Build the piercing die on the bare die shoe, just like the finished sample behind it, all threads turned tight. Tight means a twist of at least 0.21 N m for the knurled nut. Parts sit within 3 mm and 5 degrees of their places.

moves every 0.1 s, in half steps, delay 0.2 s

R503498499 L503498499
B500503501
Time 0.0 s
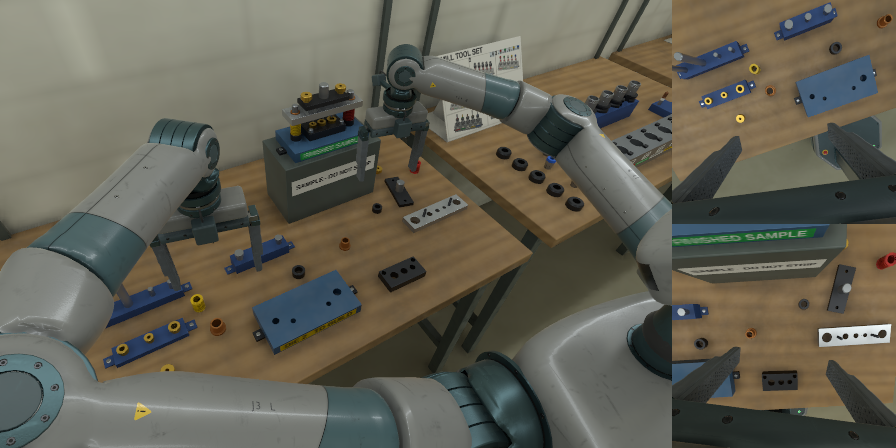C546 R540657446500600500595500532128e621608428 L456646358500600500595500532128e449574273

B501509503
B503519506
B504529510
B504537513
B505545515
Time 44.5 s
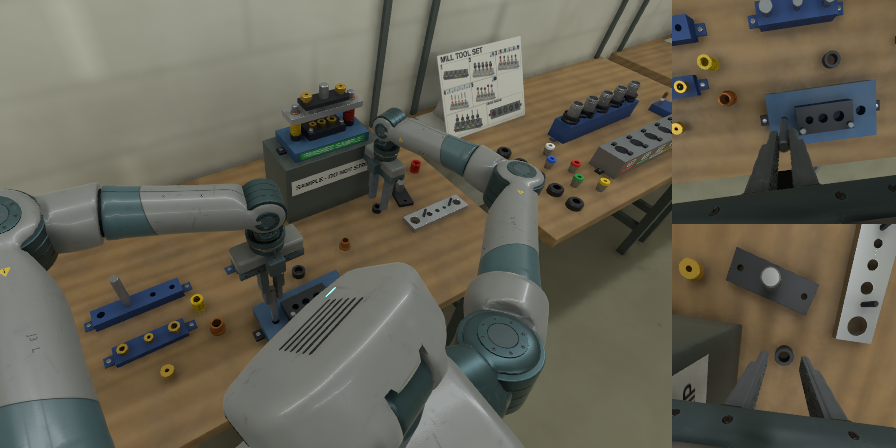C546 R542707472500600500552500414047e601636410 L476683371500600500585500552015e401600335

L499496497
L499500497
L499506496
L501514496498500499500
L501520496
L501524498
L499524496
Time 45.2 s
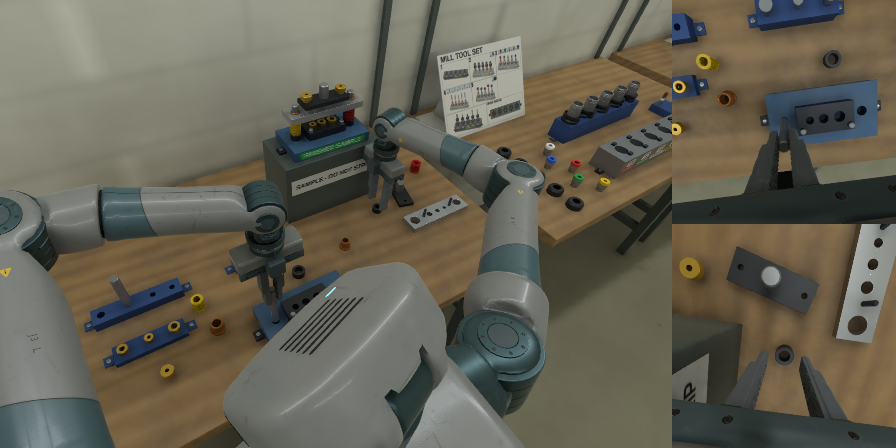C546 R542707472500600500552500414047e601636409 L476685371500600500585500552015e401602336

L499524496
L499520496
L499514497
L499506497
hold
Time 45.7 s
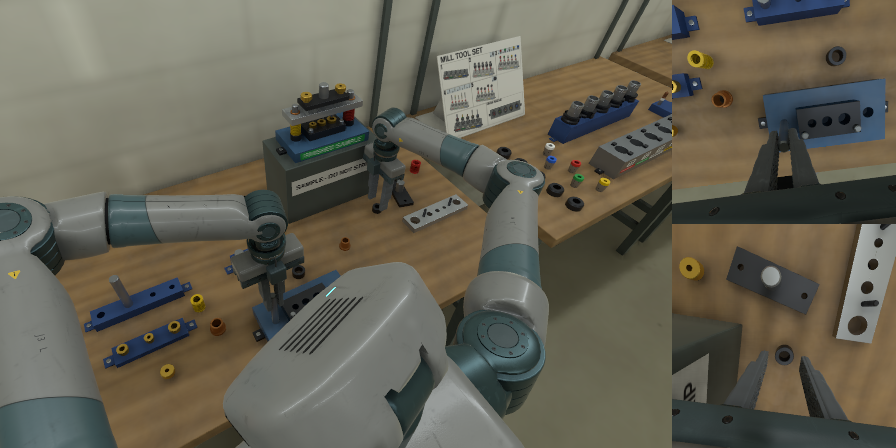C546 R542707472500600500552500414047e601636409 L476690371500600500585500552015e401605337

hold
R503516499 L499502496500500500510
R504534501
R504538499 L501500498
R501530498
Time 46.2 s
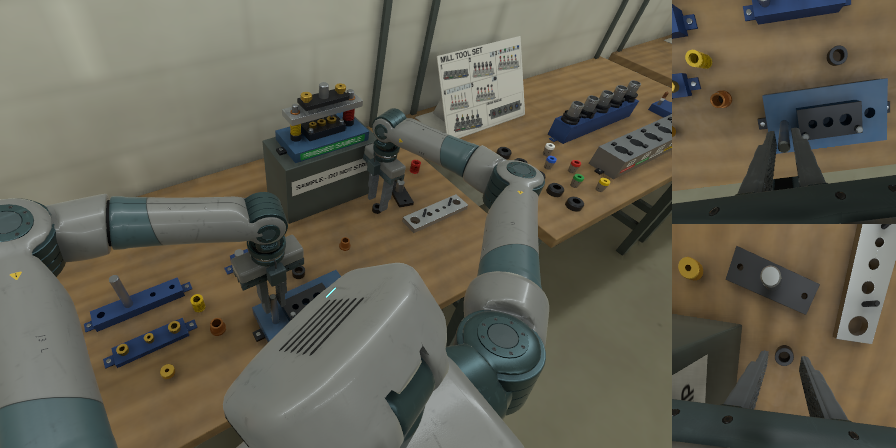C546 R542709472500600500552500414047e601637409 L476691371500600499585500552025e401606337

hold
L499498496
hold
R501498498500500500460
R501498498500500500460
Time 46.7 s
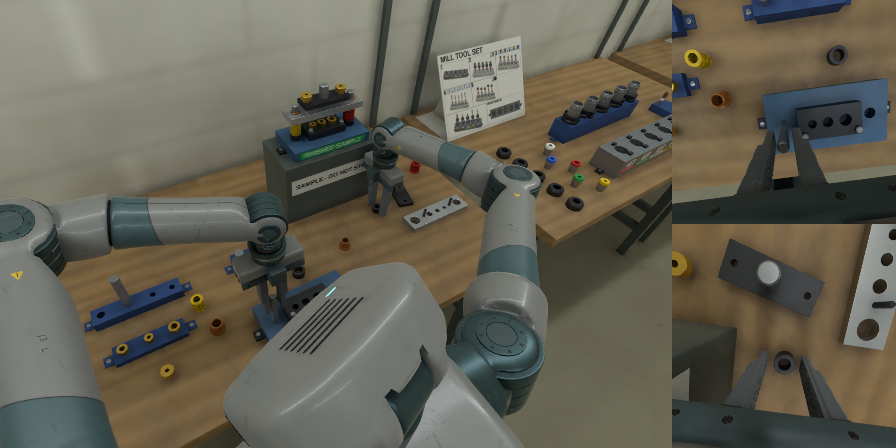C546 R542713472500600500552500414047e600638409 L477691371500600499585500552025e401605337

R501498498500500500468
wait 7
R497486490 L499486497
R493470483 L499470497
R478444465 L499446497
R464422443e506468500 L499432496e500456487
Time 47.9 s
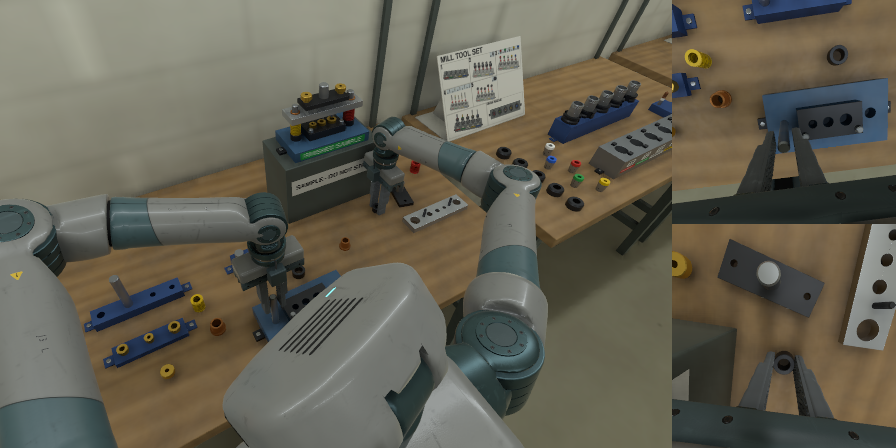C546 R542713472500600500552500414028e601638409 L476690371500600499585500552025e401604336

R452410424 L489438494e494464485
R449408415 L475456492e483478482
R445410409 L446478484e459492467
R441412408 L419492478
R439414405 L390502471
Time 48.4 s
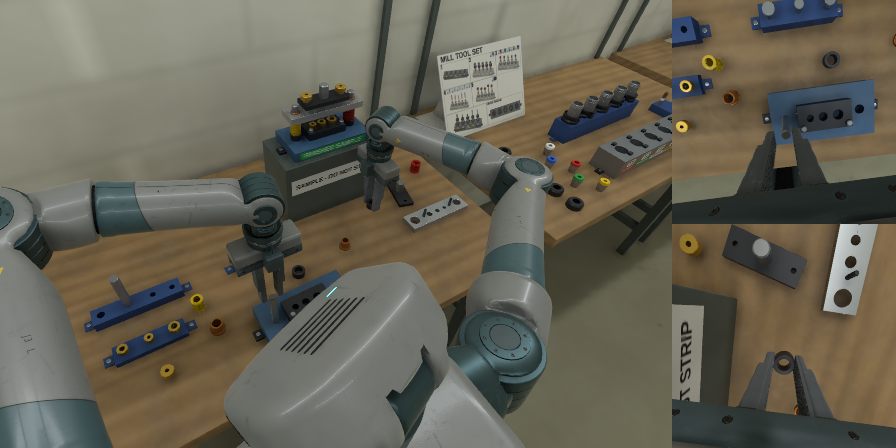C546 R534696459500600501552501414028e603630409 L474679370500600500585500552025e398597332

R439418401 L376508466502500501515
R435434395 L371520464
R432452390 L373532465
R430476385 L372544467
R428490384e447490518 L374552467e431540417
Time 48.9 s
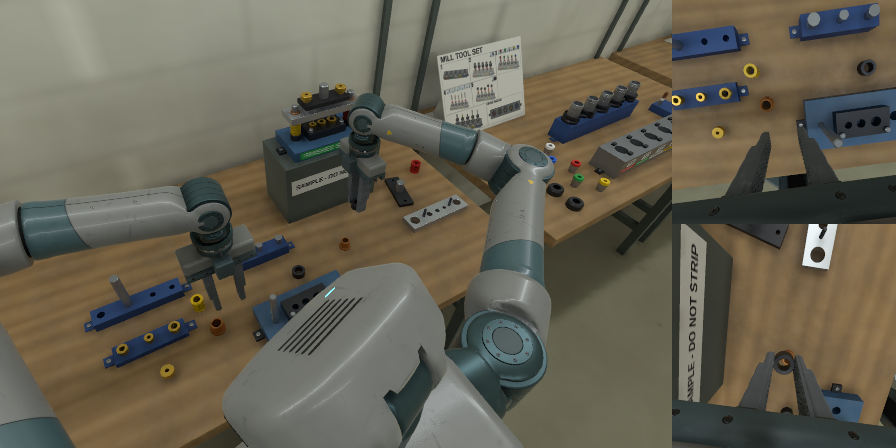C546 R520679438500600501552501414028e599625410 L449681365500600501585499552040e378602315

R426496384 L376554468e436540415
R426498382 L376554466e441538412
R426500382 L376554466
R426500382 L376554468
R426500382 L381552470
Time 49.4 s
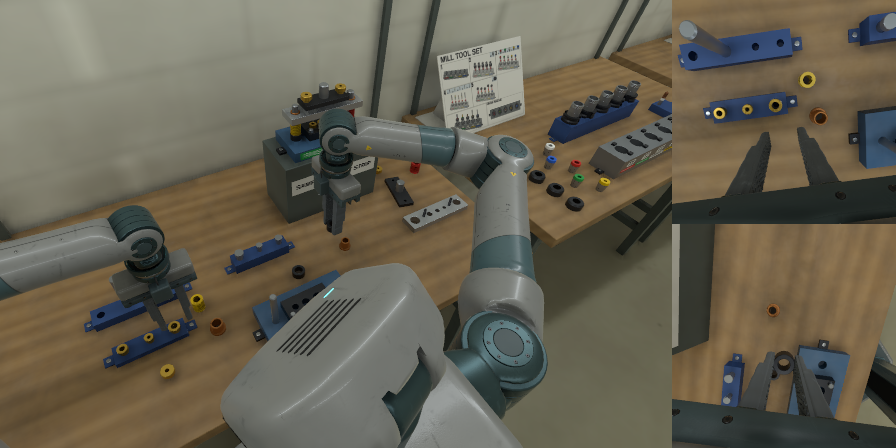C546 R504678413500600501552501414028e586623414 L422692359500600500585500552040e363611295

R426500382 L393550472
R428500382 L419538478
R430498385e386490505 L446526484
R435498393e392490501 L472512490
R444498405e398490495
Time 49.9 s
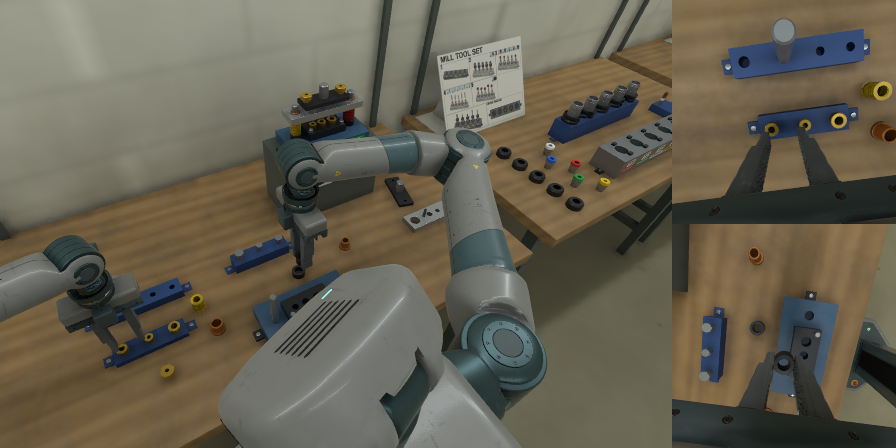C546 R488678388500600500552500414028e563622418 L398703353501600500585499552040e356618281

R459500429e422494492
R474498453 Le502496505
R489498477
L504496501
hold
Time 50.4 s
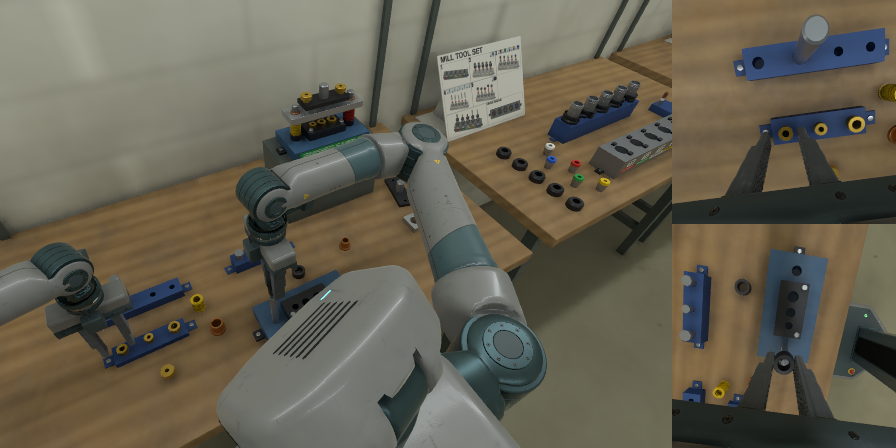C546 R477678371501600500552500414028e547620417 L396705352500600500585500552040e356618280

hold
hold
R501498498
hold
L504498499
hold
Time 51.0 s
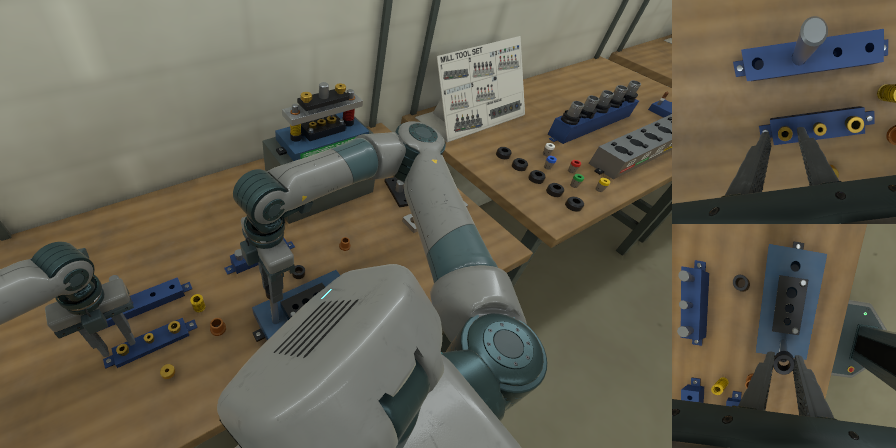C546 R477678371500600500552500414028e547620417 L396704353500600500585500552040e356617280

hold
hold
R502506501502500501500
R500514500
R500520500
R503526499
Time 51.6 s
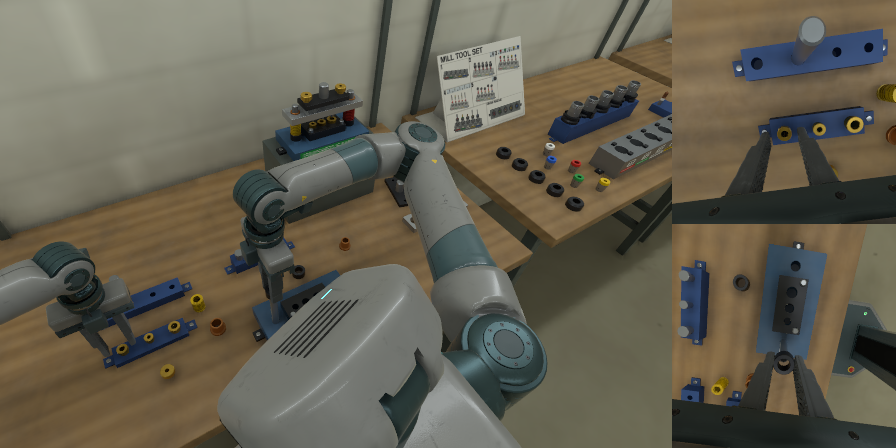C546 R477679371500600500552500414028e547621417 L396704353500600500585500552040e356617280

R503542499
R503562499
R503576499
R503580499
R503580499
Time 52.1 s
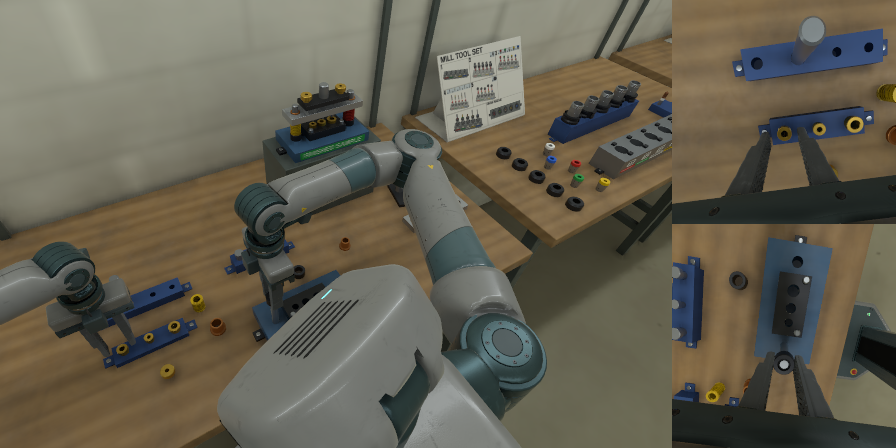C546 R476688371500600500552500414028e547628417 L396704353500600500585500552040e356617280

R503578499 L503496499
R503560499
R503538499
L503498499
R503504499
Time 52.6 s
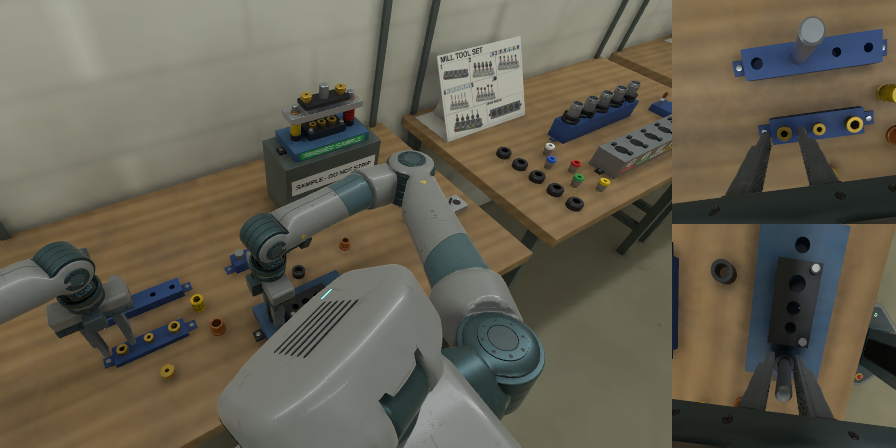C546 R476705371500600500552500414028e548639416 L396704353500600500585500552040e356617280

hold
hold
R503502499500500500511 L502512501
R503500499 L502524501
L503528499
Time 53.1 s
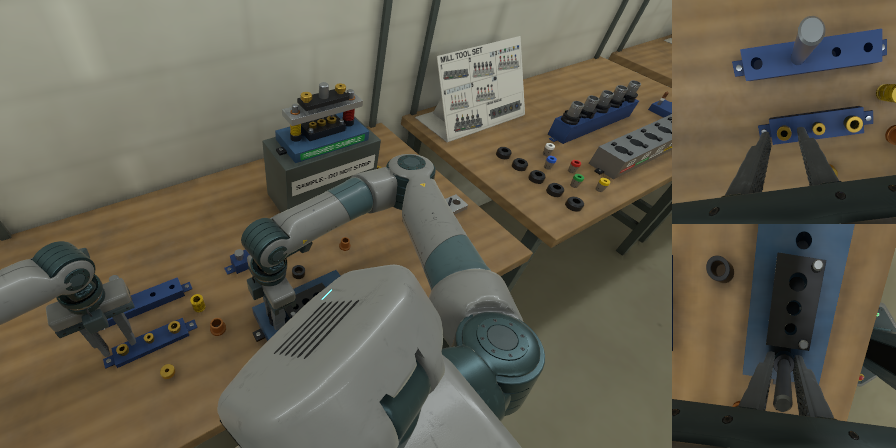C546 R476706371500600500552500414037e548639416 L396705353500600500585500552040e356618280

L503520499
L503510499
hold
hold
L503498499498500499460
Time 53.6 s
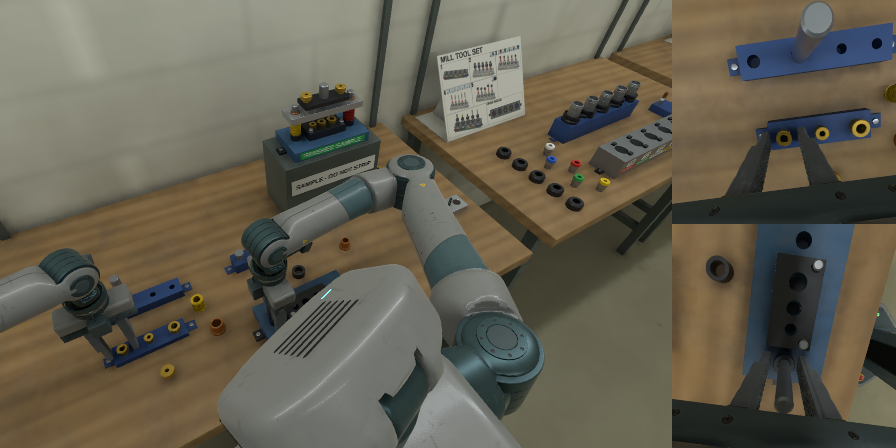C546 R476706371500600500552500414039e548639416 L396709353500600500585500552040e356620281

hold
hold
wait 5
R504500499
hold
hold
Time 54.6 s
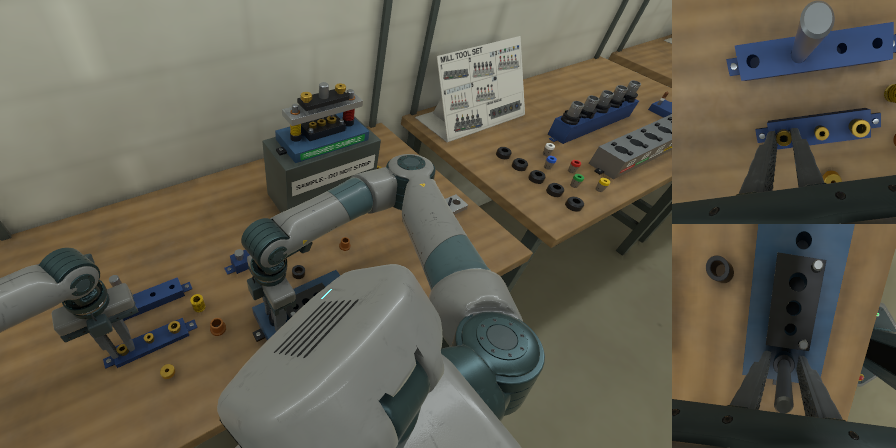C546 R477706371500600500552500414039e548639416 L396709353500600499585500552022e356620281

hold
R503488499
R503472499
R501446498
R500422500
R501406498e495436502
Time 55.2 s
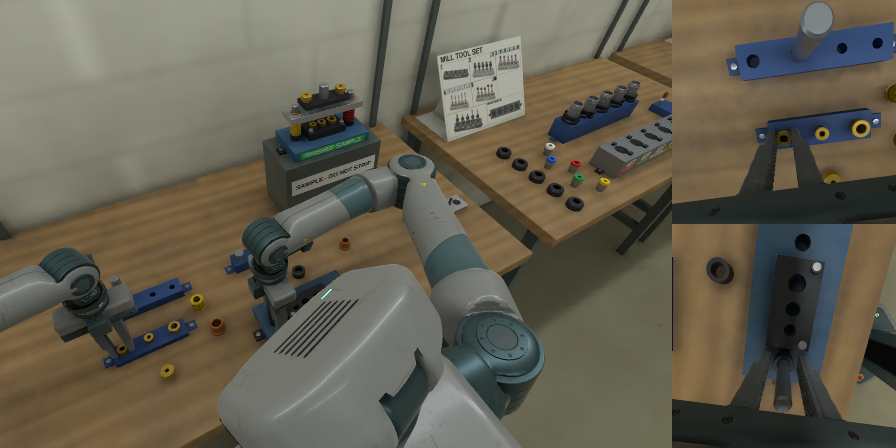C546 R477704371500600500552500414039e548637417 L396709353500600499585500552022e356620281

R502398501e497428501 Le501500503
R500396506
R495400515 L503496499
R486416540 L502486501
R476438564 L502472501
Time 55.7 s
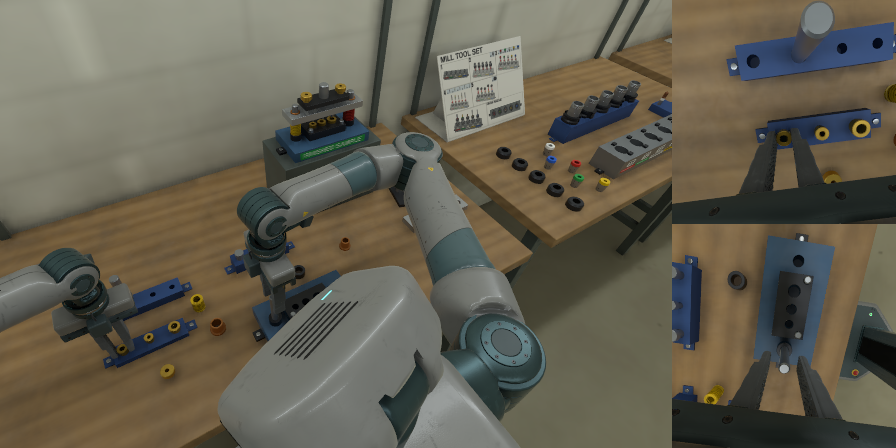C546 R476683372500600501552501414039e548622417 L396709353500600499585500552022e356620281

R467464590 L507446504
R461484607500500500497 L515428512
R458496617 L533426526
R458500621 L555440544
R458500623e482500498 L579462561e537474589
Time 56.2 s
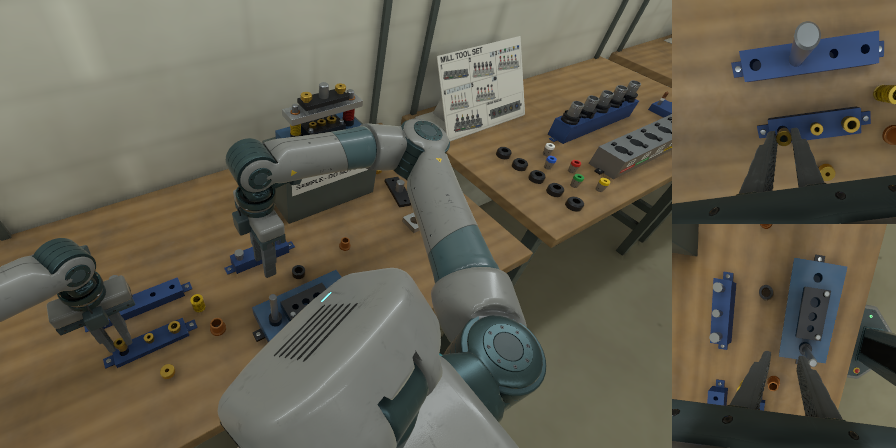C546 R470673389500600499552499414036e549619417 L398700354500600500585500552022e357615283

R456500622 L596482571e547484605
R456500622 L608494573e558490615
R454500622 L616500569502502501500
R455500620 L618500562
R455500618 L622500557
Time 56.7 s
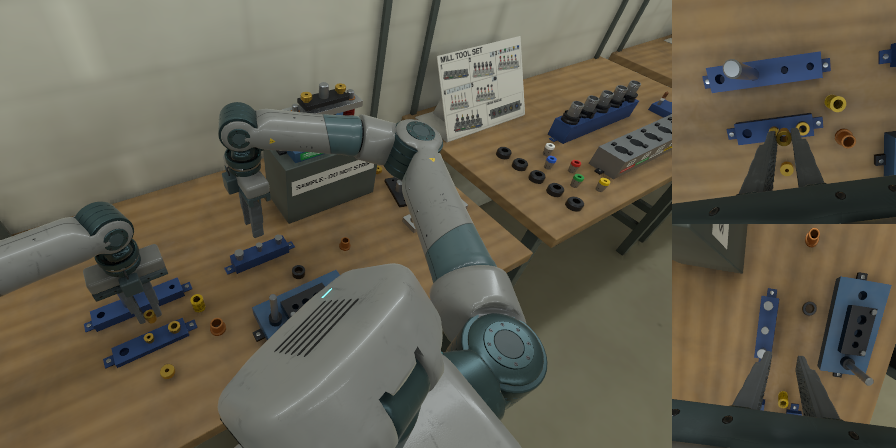C546 R460673416500600499552499414036e543619416 L416694368500600499585501552022e368611304

R459500608 L625498549e575500596
R464500598 L627498543e579498591
R473498571 L628498533e583498585
R484498545 L630500528
R491498520 L631500518
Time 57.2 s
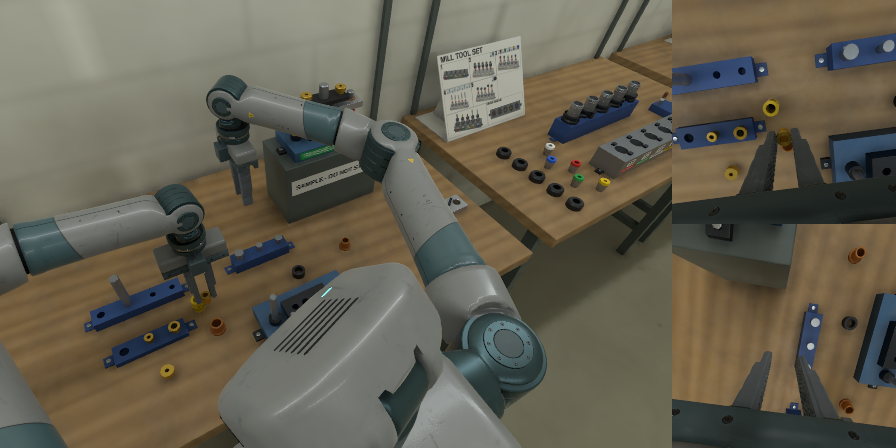C546 R451673440500600499552499414036e530618413 L443694380499600499586501551022e385610325

R497498508 L633498514
L633498506
L632500499e592500559
L625500492
L611500490
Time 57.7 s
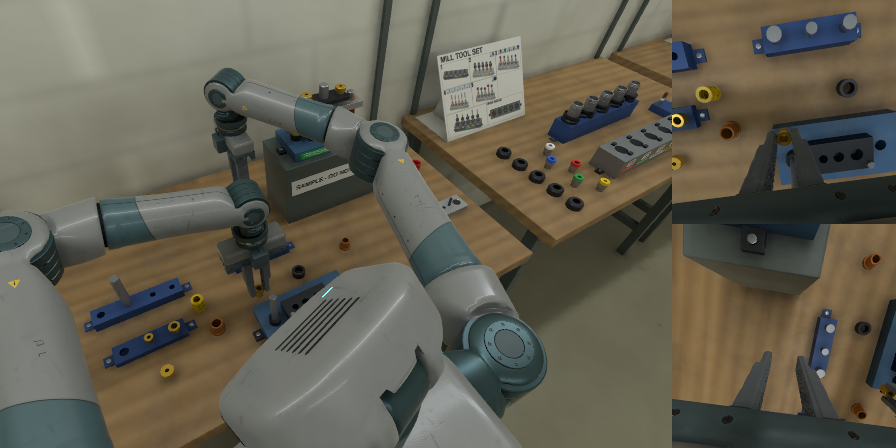C546 R450673445500600500552500414036e528617412 L472694383499600499586501551022e405610340

L584498489
L556498490
L528498493
hold
hold
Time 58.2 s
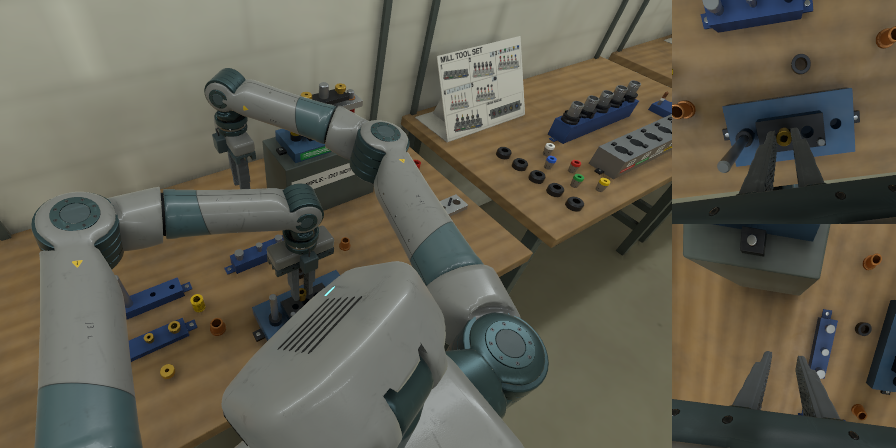C546 R450673445500600500552500414036e528617412 L493695381500600500586501551022e418610347

hold
hold
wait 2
R498496495
L498498495
hold
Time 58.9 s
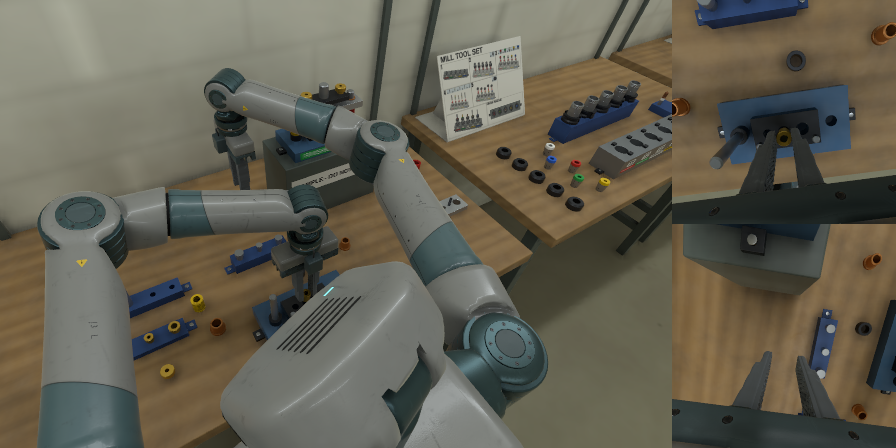C546 R450673445500600500552500414036e528617412 L493695381500600500586500551022e418610347

hold
R499498496
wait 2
L501504498
L501512498
L501520498
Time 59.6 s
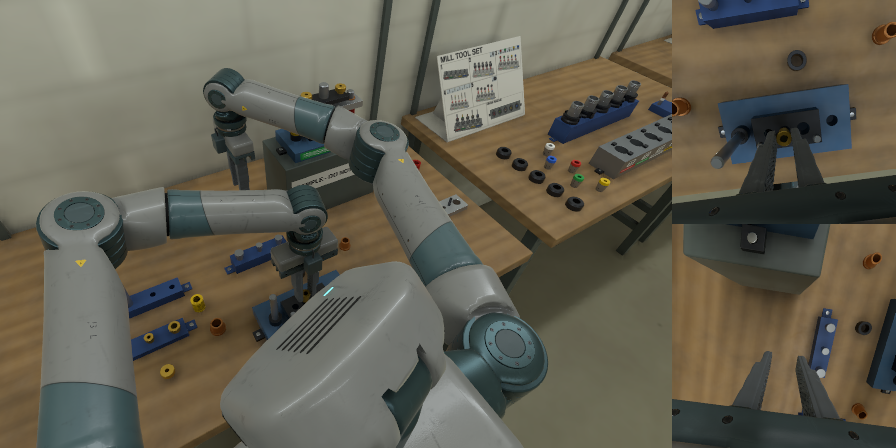C546 R450673445500600500552500414036e528617412 L493695381500600500586500551022e418610347

L501522498
L501520498
L499516497
L499514497
L499514497
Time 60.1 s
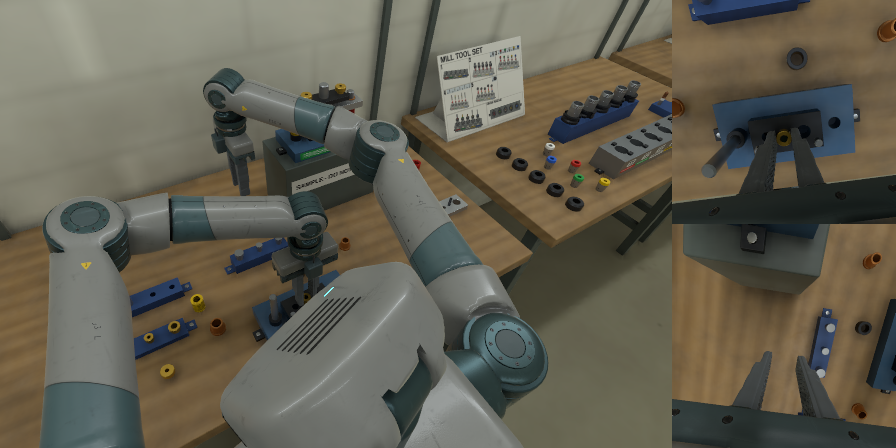C546 R450673445500600500552500414036e528617412 L493700381500600500586500551022e418613347

hold
hold
hold
L499502497502498501512
hold
hold
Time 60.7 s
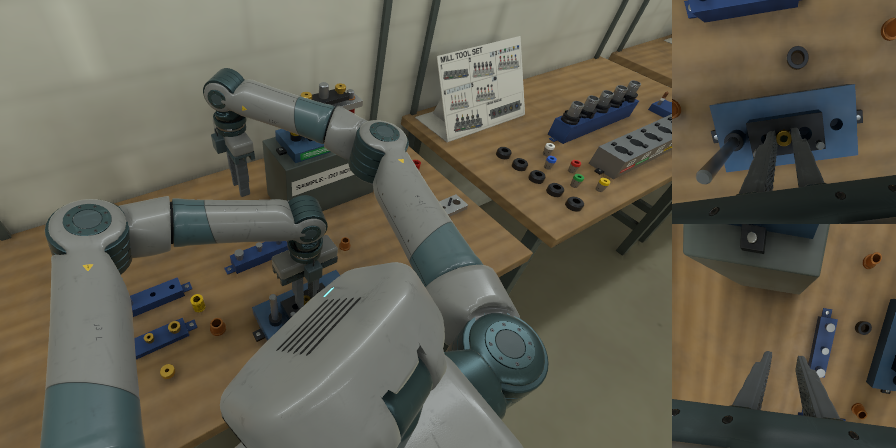C546 R450673445500600500552501414036e528617412 L493701381500600500586500551022e418615347

L501500498500500500500
L499492497
L498482499
L486472504
L467468510
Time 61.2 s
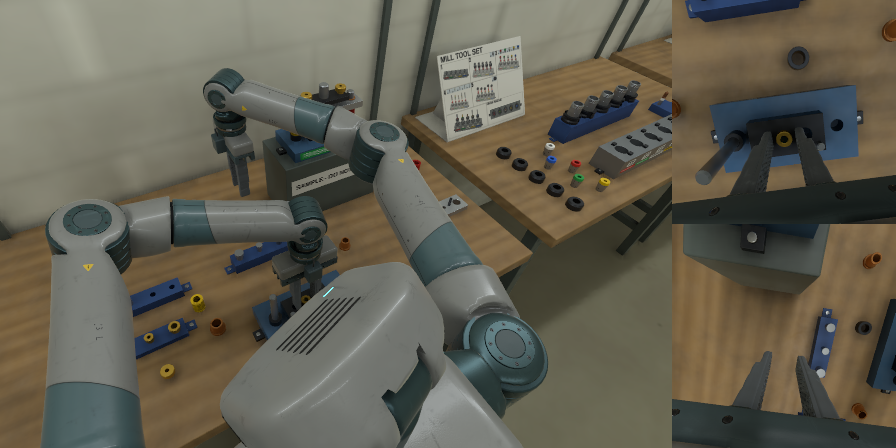C546 R449673445500600500552500414036e528617412 L493701381500600500586500552034e418614347

L437476517e458490479
L407492525e437496468
L385504526500500500511
L374510522
L368510514
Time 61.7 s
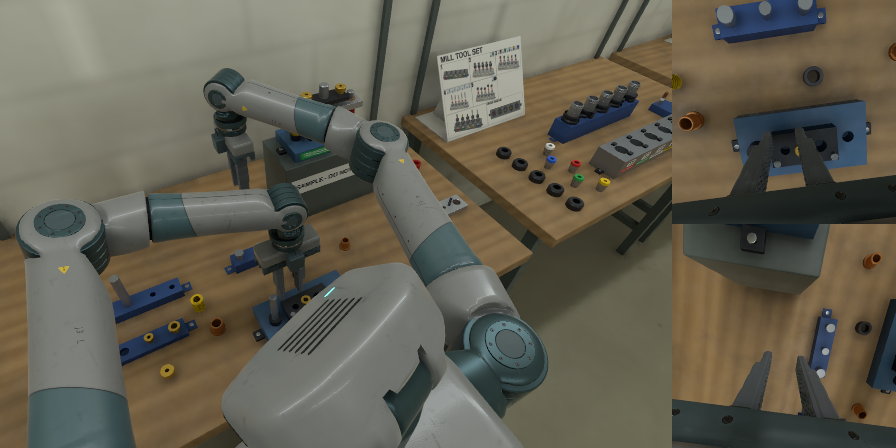C546 R450673445500600500552501414036e528618412 L479697386500600500586500552042e408612342

L367512505
L366512496e420510443
L367512488
L372510479
L380510474
